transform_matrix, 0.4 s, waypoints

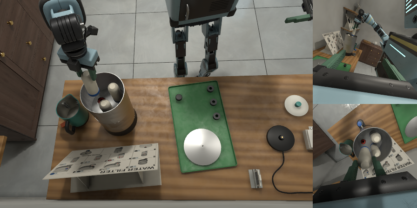R 434 -540 437, 11 -9 -99, 45 89 -3, 41. L 324 181 469, -7 -99 -9, -99 6 13, 110. Base. Camera 869 -331 1148, -37 1 -93, 18 98 -6
right matrix: -0.888 0.447 0.109 0.434 0.439 0.894 -0.088 -0.540 -0.136 -0.030 -0.990 0.437; gripper: 0.041
left matrix: 0.119 -0.990 -0.071 0.324 -0.098 0.059 -0.993 0.181 0.988 0.126 -0.090 0.469; gripper: 0.110
base: 0.000 0.000 0.000

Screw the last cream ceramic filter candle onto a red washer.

right matrix: -0.895 0.445 0.001 0.450 0.445 0.895 -0.012 -0.560 -0.006 -0.010 -1.000 0.395; gripper: 0.031
left matrix: 0.122 -0.990 -0.069 0.324 -0.099 0.057 -0.993 0.181 0.988 0.128 -0.091 0.469
base: 0.000 -0.001 0.000
